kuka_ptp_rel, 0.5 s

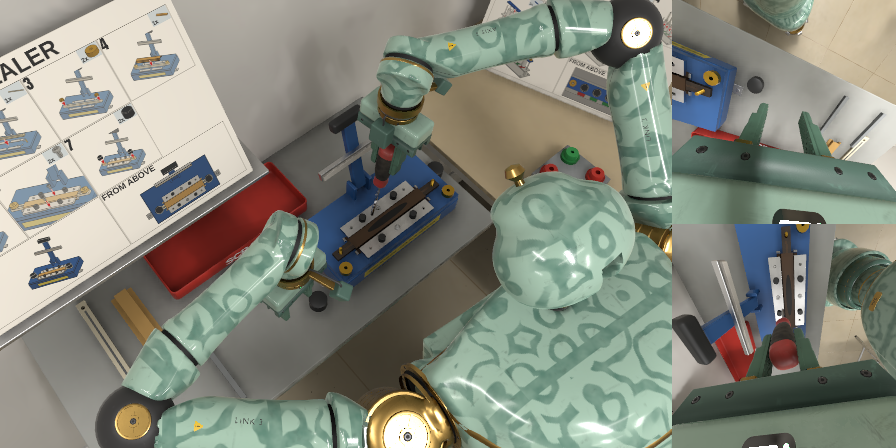R joints 147 11 -119 93 -64 84 113, 453 -13 242, -2 10 -99, -96 -26 -1, 29. L joints 121 61 -98 136 -111 109 -124, 359 231 142, 1 0 -100, -28 96 0, 44. Torso joints 267. Base. Camera 1 392 1096, 41 -27 -87, -55 -83 1

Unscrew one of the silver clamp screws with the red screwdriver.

R: PTP_REL {A1 2.55, A2 -4.95, A3 -5.20, A4 -3.95, A5 2.06, A6 2.39, A7 24.46}
R: GRIP(0.4)
